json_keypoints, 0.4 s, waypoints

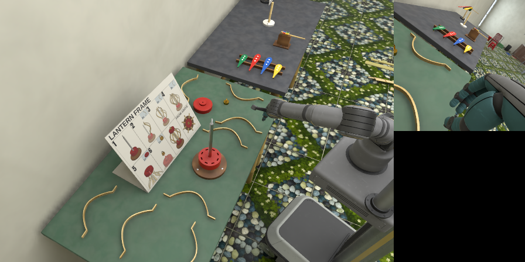R 479 76 105, 21 5 -98, 32 -95 2, 15, tips 13 26 104, 20 53 106, 5 53 105. Base. Camera 48 907 1066, 46 -44 -77, -69 -72 0
{"arm": {"points": [453.4, 69.6, 222.4, 473.1, 92.4, 105.0, 484.3, 59.3, 105.6], "thumb": [12.6, 25.5, 104.5], "index": [19.9, 52.9, 105.7], "middle": [5.2, 53.3, 105.5]}, "base": [0.0, 0.0, 0.000]}

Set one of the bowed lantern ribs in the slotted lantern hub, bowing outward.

{"arm": {"points": [468.9, 85.2, 152.1, 470.1, 105.7, 32.6, 486.3, 74.9, 32.5], "thumb": [12.7, 25.2, 104.6], "index": [19.9, 52.8, 105.7], "middle": [5.2, 53.4, 105.6]}}
